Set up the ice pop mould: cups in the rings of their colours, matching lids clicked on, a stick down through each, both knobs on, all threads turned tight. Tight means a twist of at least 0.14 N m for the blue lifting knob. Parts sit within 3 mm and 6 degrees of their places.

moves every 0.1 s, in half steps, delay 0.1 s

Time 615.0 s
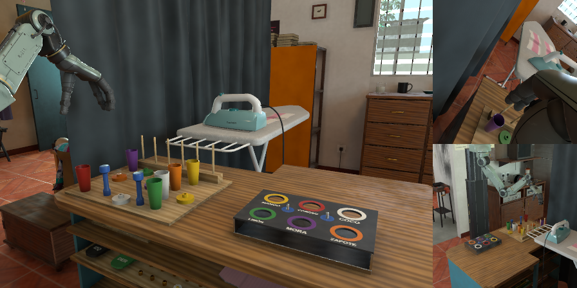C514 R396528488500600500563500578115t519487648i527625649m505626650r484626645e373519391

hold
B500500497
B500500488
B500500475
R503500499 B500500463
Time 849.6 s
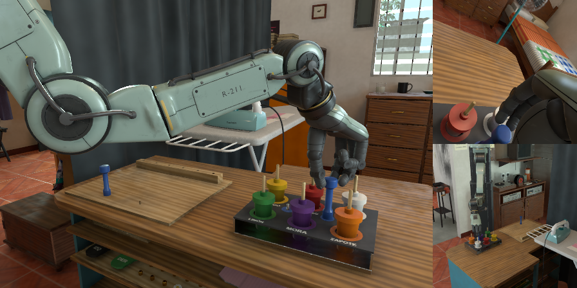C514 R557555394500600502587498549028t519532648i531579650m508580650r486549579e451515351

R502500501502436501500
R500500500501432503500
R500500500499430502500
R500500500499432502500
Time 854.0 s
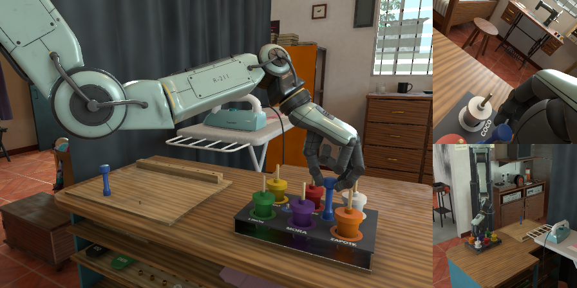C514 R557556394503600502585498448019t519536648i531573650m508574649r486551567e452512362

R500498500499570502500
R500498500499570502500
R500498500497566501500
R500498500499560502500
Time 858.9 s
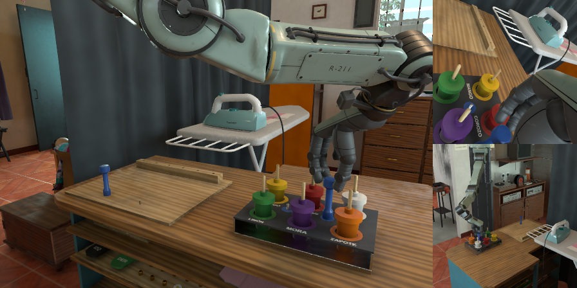C514 R558556394498600501470499595028t519532649i531579650m508580650r486548579e489484352

R500500500500496500500
R498500499
hold
hold
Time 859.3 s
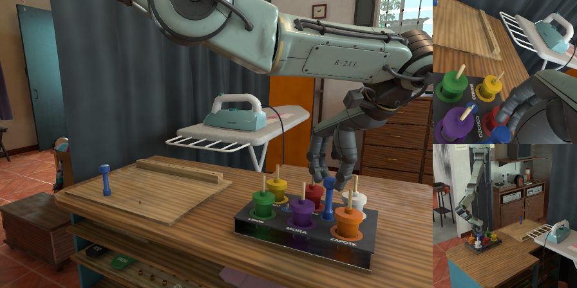C514 R558555394497600501466499594028t519532649i531579650m508580650r486548579e492480353

hold
hold
R500502500
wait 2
R500502500t500502500i500499500m500499500
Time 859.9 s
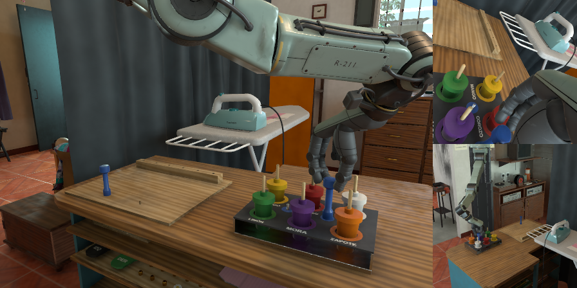C514 R558556394497600501466499594028t519532649i531579650m508580650r486548579e492480353

R500504500t500505500i500496500m500496500
Rt500506500i500495500m500495500
Rt500501500i499495500m500495500
Rt500499499i499495500m500495500
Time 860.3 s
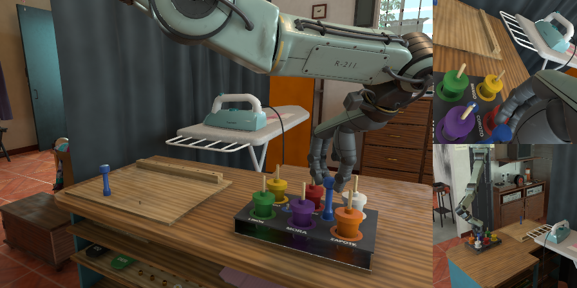C514 R558556393497600500466499594022t519535649i531576650m508576650r486548579e492480353

R499502502500502500500t500507498i499498499m500498499
R500502500500514500500t502518495i499495498m500495497r500500498
R501500498500530500500t503527492i499492497m499492496r500500496
R500500500500542500500t503528491i498489497m499490496
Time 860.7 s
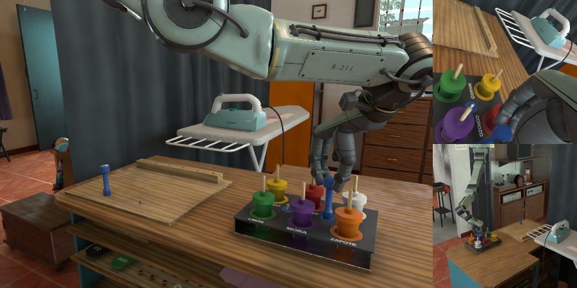C514 R558556393497600501473499596019t519536648i531574650m508574649r486548578e490483352

R499500502500548500500i498488496r500500496
R499500502501552498500r500500497
R499500502501560498500r500500497
R499500502500566500500r500501497
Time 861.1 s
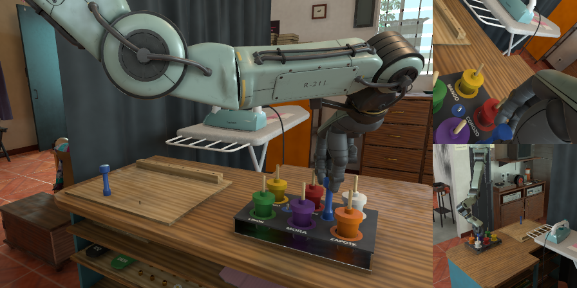C514 R558556393498600501511499599018t519537649i531574650m507574649r486548573e478497349

R499500502500568500500
R499500502501568498500r500501497
R501500503501568498500
R501500503500568500500r500501497
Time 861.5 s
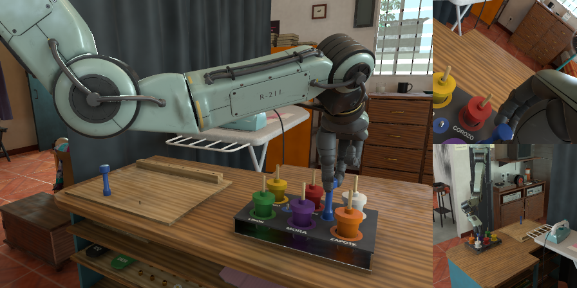C514 R557556393499600503559499581018t519537648i531574650m507574649r486550570e462509349

R501500503500566500500
R501500503499564497500
R501500503499562497500m500489495r500501499
R501500503498562499500
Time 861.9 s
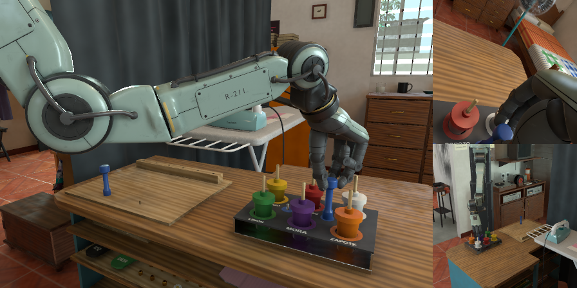C514 R557556394500600503590498543018t519537648i531574650m507574649r486551568e452515351

R502500501498562499500
R502500501498562499500
R502500501500564500500
R502500501498564499500
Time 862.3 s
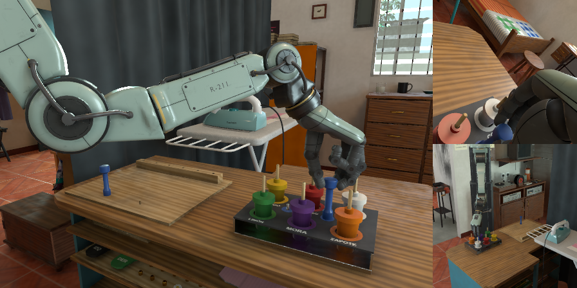C514 R557556394501600503600499497018t518537648i531574650m508575649r486551567e448516355

R502500501498566499500
R503500499498568499500t507525492
R501498498498560499500
R501498498497546501500t511525492i498491497m499487495
